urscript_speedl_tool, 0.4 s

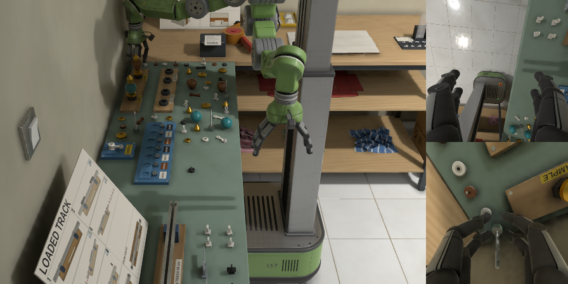R -339 985 2132, 1 100 0, -40 0 -92, 18, tips 18 -17 147, 18 17 147, -18 17 147, -18 -17 146. L 184 806 1179, 0 100 0, -100 0 -6, 126, tips 18 74 147, 18 -74 147, -18 -74 147, -18 74 147. Base. Camera 1016, 0 56 83, 100 1 0

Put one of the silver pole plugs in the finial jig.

speedl(in_tool([0.001, -0.001, 0.000, 0.00, 0.00, 0.00]), a=5) # right
rq_move(236) # right
set_thumb([0.000, 0.011, -0.001]) # right
set_index([0.000, -0.014, 0.000]) # right
set_middle([0.000, -0.015, 0.000]) # right
set_ring([0.000, 0.012, -0.002]) # right
speedl(in_tool([0.000, 0.000, 0.000, 0.00, 0.00, 0.00]), a=5) # left
rq_move(0) # left
set_thumb([0.000, 0.000, 0.000]) # left
set_index([0.000, 0.000, 0.000]) # left
set_middle([0.000, 0.000, 0.000]) # left
set_ring([0.000, 0.000, 0.000]) # left
set_base([0.000, 0.000, 0.000])
